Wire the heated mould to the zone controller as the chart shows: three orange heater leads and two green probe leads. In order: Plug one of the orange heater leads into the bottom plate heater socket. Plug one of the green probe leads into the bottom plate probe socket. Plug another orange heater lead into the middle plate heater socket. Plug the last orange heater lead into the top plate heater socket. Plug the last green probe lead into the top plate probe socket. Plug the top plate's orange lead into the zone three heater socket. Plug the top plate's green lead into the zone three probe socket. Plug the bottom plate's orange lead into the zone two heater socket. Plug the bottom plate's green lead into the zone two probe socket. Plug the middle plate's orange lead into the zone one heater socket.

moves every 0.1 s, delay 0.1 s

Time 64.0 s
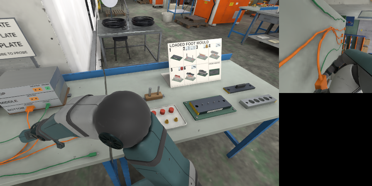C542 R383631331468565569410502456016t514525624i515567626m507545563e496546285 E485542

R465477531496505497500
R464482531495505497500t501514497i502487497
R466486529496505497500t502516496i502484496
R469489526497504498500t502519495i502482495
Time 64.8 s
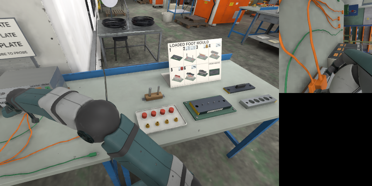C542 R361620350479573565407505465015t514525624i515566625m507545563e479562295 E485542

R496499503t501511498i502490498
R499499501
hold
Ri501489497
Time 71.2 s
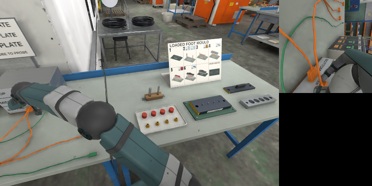C542 R361620361483573566405506468006t517531624i516561625m507543571e475568300 E485542

R500500507m500500497
R499500509m500500497
R499500511500501500500
R499501513m500500497
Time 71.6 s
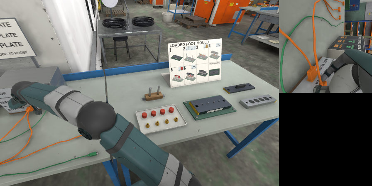C542 R360619362483573566405507469006t519531624i516561625m507544567e475569301 E485542

R499501514
R499502515500501501500
R500502512m500501498
hold
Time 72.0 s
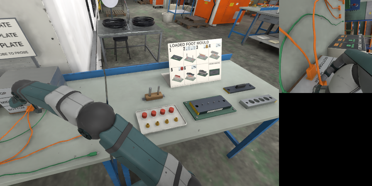C542 R360619364484573566405507470006t520531624i517561625m507544564e474571302 E485542

hold
R502502507t497510497i501487496m500500501
R503502503500500500500t496501499i499498498m500499505
R503502502t496490501i499510500m499499506
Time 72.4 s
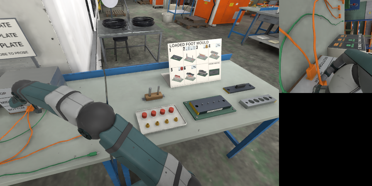C542 R360619364484573566405506470006t519532624i517561626m507545563e474570302 E485542

R502499501500500500500t496485501i499514500m499499505
R503490496501499500500t496483501i499514500m500500503
R504480488500499500500t498491500i498513500m500500506
R514473480496502502500t499498500i499504500
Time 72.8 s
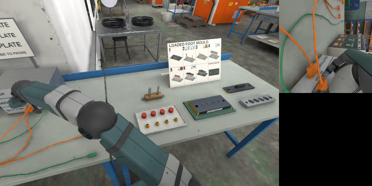C542 R361618362483573566405507469024t515519624i516574625m506543569e475568300 E485542

R526474477491507503500i500499500
R541487483484514506500t500501500
R551502489479522507500
R558511493475526509500i500499500
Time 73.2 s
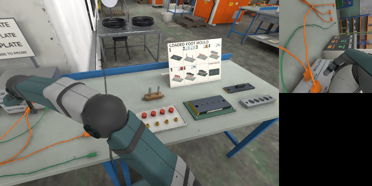C542 R371609354485580559403499478028t515517624i515577625m506543574e485556295 E485542

R560513492475527509500
R562513492475528509500
R561514491475528510500
R560514490476529510500
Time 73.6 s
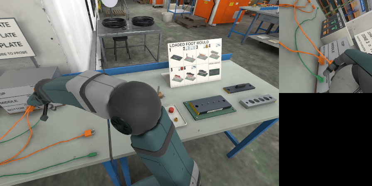C542 R395615349491594532403484518027t515517624i515576625m506543574e503544289 E485542

R560515488477529510500
R560515486477529510500
R559515485477529511500
R559515484478529511500
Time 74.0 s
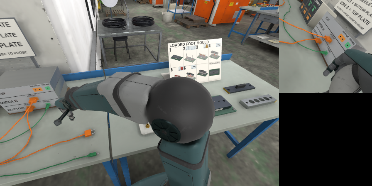C542 R419621343483598505422483561027t515517624i515576625m506543574e520537282 E485542

R558515483479529511500
R552514483481527510500
R543512486484522508500
R526507492491513504500
